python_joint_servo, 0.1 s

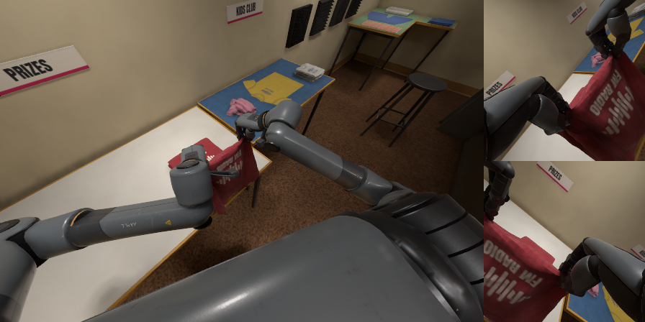R joints 4 50 -19 134 35 -62 22, 515 -172 330, 18 10 -98, 87 45 20, 1, tips 15 34 123, 24 50 125, 6 52 126, -13 48 121. L joints 49 41 -79 136 5 -101 93, 437 -3 337, 22 0 -97, -97 2 -22, 0, tips 18 -35 123, 24 -50 125, 6 -48 125, -13 -48 121. Torso joints 861. Base. Head -20 55. Camera 118 -25 785, 54 -20 -82, -34 -94 0
right.servo_j([0.078, 0.876, -0.339, 2.339, 0.618, -1.082, 0.378])
right.gripper.move(0.001)
right.move_thumb(0.015, 0.034, 0.123)
right.move_index(0.024, 0.050, 0.125)
right.move_middle(0.006, 0.052, 0.126)
right.move_ring(-0.013, 0.048, 0.121)
left.servo_j([0.857, 0.718, -1.372, 2.378, 0.080, -1.760, 1.628])
left.gripper.move(0.000)
left.move_thumb(0.018, -0.035, 0.123)
left.move_index(0.024, -0.050, 0.125)
left.move_middle(0.006, -0.048, 0.125)
left.move_ring(-0.013, -0.048, 0.121)
torso.move(0.861)
base.move(0.000, 0.000, 0.000)
head.move(-0.352, 0.960)

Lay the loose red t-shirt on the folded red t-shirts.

right.servo_j([0.164, 0.835, -0.398, 2.253, 0.599, -1.078, 0.378])
right.gripper.move(0.000)
right.move_thumb(0.022, 0.066, 0.108)
right.move_index(0.022, 0.029, 0.114)
right.move_middle(0.006, 0.038, 0.119)
left.servo_j([0.862, 0.778, -1.348, 2.342, 0.106, -1.667, 1.614])
left.move_thumb(0.021, -0.065, 0.109)
left.move_index(0.022, -0.029, 0.114)
left.move_middle(0.006, -0.038, 0.119)
